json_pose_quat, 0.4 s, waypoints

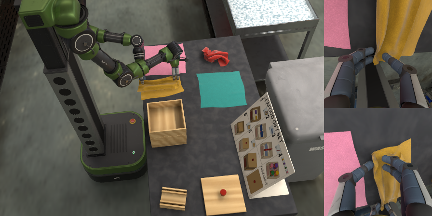R 490 48 27, 0 -26 -97, 1 -97 26, 18, tips 0 -18 146, 12 17 147, -12 17 147. L 289 45 27, 0 -26 -97, 1 -97 26, 18, tips 0 18 146, 12 -17 147, -12 -17 146. Base. Camera 404 -1271 1566, -1 58 -81, 99 -8 -7
{"right": {"position": [0.490, 0.048, 0.027], "rotation": [0.130, 0.991, 0.004, 0.001], "gripper": 0.018, "thumb": [0.000, -0.018, 0.146], "index": [0.012, 0.017, 0.147], "middle": [-0.012, 0.017, 0.147]}, "left": {"position": [0.289, 0.045, 0.027], "rotation": [0.129, 0.992, 0.003, 0.000], "gripper": 0.018, "thumb": [0.000, 0.018, 0.146], "index": [0.012, -0.017, 0.147], "middle": [-0.012, -0.017, 0.146]}, "base": [0.000, 0.000, 0.000]}

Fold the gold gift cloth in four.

{"right": {"position": [0.487, 0.045, 0.046], "rotation": [0.094, 0.996, 0.005, 0.000], "gripper": 0.019, "thumb": [0.000, -0.019, 0.146]}, "left": {"position": [0.291, 0.043, 0.046], "rotation": [0.093, 0.996, 0.008, 0.000], "thumb": [0.000, 0.018, 0.145], "index": [0.012, -0.018, 0.146]}}
